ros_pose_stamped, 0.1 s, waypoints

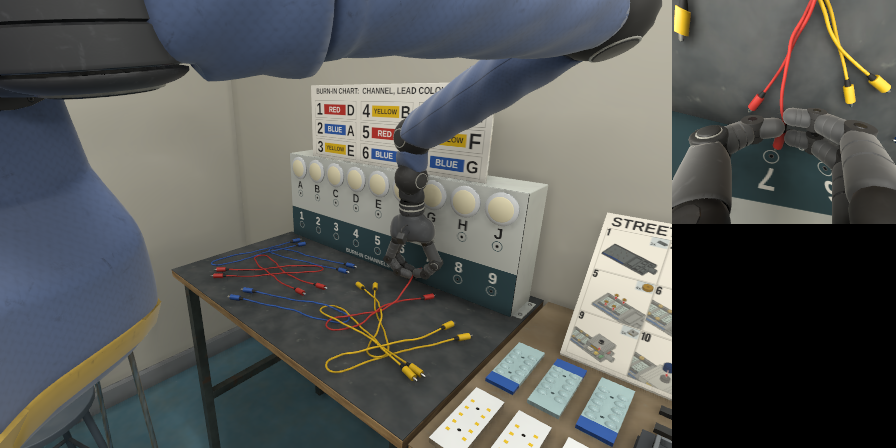R 781 -388 51, 10 -6 -99, 26 97 -3, 0, tips 0 -11 158, 15 8 158, -15 11 161. Base. Camera -148 -495 511, 89 31 -33, 32 -95 -1
pose: {position: {x: 0.7806, y: -0.3878, z: 0.0507}, orientation: {x: 0.129, y: 0.990, z: -0.022, w: 0.051}}
gripper: {position: 0.0000}
thumb: {thumb_x: 0.0000, thumb_y: -0.0110, thumb_z: 0.1583}
index: {index_x: 0.0152, index_y: 0.0081, index_z: 0.1578}
middle: {middle_x: -0.0152, middle_y: 0.0114, middle_z: 0.1614}
base: {forward: 0.0000, left: 0.0000, turn_left: 0.000}

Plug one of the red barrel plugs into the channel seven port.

pose: {position: {x: 0.7820, y: -0.3889, z: 0.0501}, orientation: {x: 0.138, y: 0.989, z: -0.021, w: 0.056}}
thumb: {thumb_x: 0.0000, thumb_y: -0.0050, thumb_z: 0.1548}
index: {index_x: 0.0152, index_y: 0.0076, index_z: 0.1578}
middle: {middle_x: -0.0152, middle_y: 0.0019, middle_z: 0.1569}
base: {forward: 0.0001, left: -0.0001, turn_left: 0.001}
